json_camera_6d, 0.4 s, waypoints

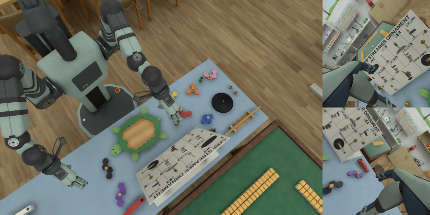R -342 275 793, 0 37 93, 73 64 -25, 81, tips 13 -10 103, 20 89 104, 5 90 105, -8 34 62. L 29 28 804, 0 37 93, -73 -64 25, 81, tips 13 11 103, 20 -89 104, 5 -89 105, -9 -34 55. Base. Camera 1797, 0 -37 -93
{"right": {"position": [-0.342, 0.275, 0.793], "rotation": [0.684, -0.678, 0.268, 0.729, 0.638, -0.248], "gripper": 0.081, "thumb": [0.013, -0.010, 0.103], "index": [0.020, 0.089, 0.104], "middle": [0.005, 0.090, 0.105], "ring": [-0.008, 0.034, 0.062]}, "left": {"position": [0.029, 0.028, 0.804], "rotation": [-0.684, 0.678, -0.268, -0.729, -0.637, 0.248], "gripper": 0.081, "thumb": [0.013, 0.011, 0.103], "index": [0.020, -0.089, 0.104], "middle": [0.005, -0.089, 0.105], "ring": [-0.009, -0.034, 0.055]}, "base": [0.000, 0.000, 0.000]}

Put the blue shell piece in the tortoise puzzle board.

{"right": {"position": [-0.342, 0.275, 0.793], "rotation": [0.684, -0.678, 0.268, 0.729, 0.638, -0.248], "gripper": 0.081, "thumb": [0.013, -0.010, 0.103], "index": [0.019, 0.089, 0.104], "middle": [0.005, 0.090, 0.105], "ring": [-0.008, 0.033, 0.055]}, "left": {"position": [0.033, 0.022, 0.814], "rotation": [-0.684, 0.679, -0.268, -0.729, -0.638, 0.248], "gripper": 0.076, "thumb": [0.013, 0.004, 0.104], "index": [0.020, -0.080, 0.105], "middle": [0.005, -0.083, 0.105], "ring": [-0.009, -0.034, 0.055]}, "base": [0.000, 0.000, 0.000]}
